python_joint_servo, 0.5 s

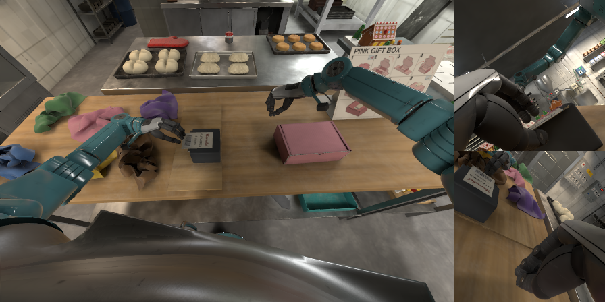R joints 84 25 -86 60 119 -53 -57, 595 -72 138, 4 17 -98, 22 96 17, 0, tips 14 39 123, 22 48 125, 4 49 125. L joints 33 41 -26 55 141 -94 -98, 439 260 91, -3 -83 -56, -12 56 -82, 22, tips 15 -28 125, 21 -65 125, 4 -65 125. Torso joints 348. Base. Camera 124 14 541, 54 11 -83, 19 -98 0
right.servo_j([1.468, 0.436, -1.494, 1.040, 2.085, -0.921, -0.999])
right.gripper.move(0.000)
right.move_thumb(0.014, 0.039, 0.123)
right.move_index(0.022, 0.048, 0.125)
right.move_middle(0.004, 0.049, 0.125)
left.servo_j([0.576, 0.721, -0.458, 0.962, 2.457, -1.636, -1.708])
left.gripper.move(0.022)
left.move_thumb(0.015, -0.028, 0.125)
left.move_index(0.021, -0.065, 0.125)
left.move_middle(0.004, -0.065, 0.125)
torso.move(0.348)
base.move(0.000, 0.000, 0.000)

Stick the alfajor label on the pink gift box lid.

right.move_thumb(0.015, 0.042, 0.123)
right.move_index(0.022, 0.050, 0.125)
left.servo_j([0.544, 0.700, -0.454, 1.038, 2.441, -1.567, -1.692])
